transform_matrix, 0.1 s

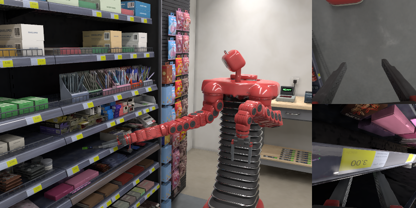R 828 -648 11, 65 -73 -19, 75 67 0, 41. L 654 169 9, 0 0 -100, 0 100 0, 80. Camera 2225 482 633, -86 -47 -20, -48 88 0
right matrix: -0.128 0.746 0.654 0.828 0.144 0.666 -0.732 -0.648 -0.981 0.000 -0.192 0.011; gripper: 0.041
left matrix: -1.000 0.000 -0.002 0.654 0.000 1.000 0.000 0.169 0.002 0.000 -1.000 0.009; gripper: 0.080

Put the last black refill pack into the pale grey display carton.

right matrix: -0.136 0.746 0.652 0.828 0.140 0.666 -0.733 -0.645 -0.981 -0.009 -0.195 0.013; gripper: 0.034
left matrix: -1.000 0.000 -0.002 0.655 0.000 1.000 -0.001 0.169 0.002 -0.001 -1.000 0.009
